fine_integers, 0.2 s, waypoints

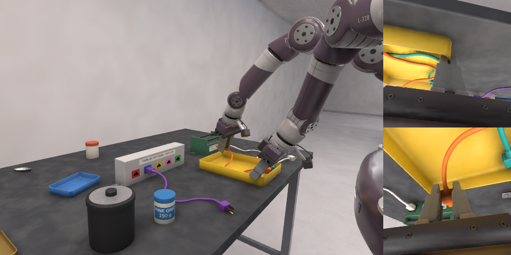R 597 -253 67, 32 -25 -91, 26 95 -17, 21. L 414 -137 38, 52 0 -85, 0 100 0, 2. Base. Camera 148 557 321, 59 -78 -19, -79 -61 3
59747,-25275,6690,3212,27498,-3039,2080,41434,-13747,3759,-27,25928,38,241,0,0,0

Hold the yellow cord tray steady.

59106,-25124,6574,3294,27553,-3063,0,41441,-13745,3767,-18,25934,47,13,2,0,0
